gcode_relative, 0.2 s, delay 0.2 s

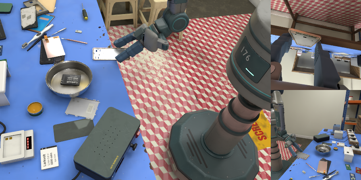R 557 -201 15, 78 0 -62, 6 100 8, 68. Camera 744 438 643, -25 -58 -77, -96 28 10

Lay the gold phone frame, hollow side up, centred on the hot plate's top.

G91 G1 X1.7 Y7.1 Z19.8 A0.0 B0.0 C0.5 S60.1
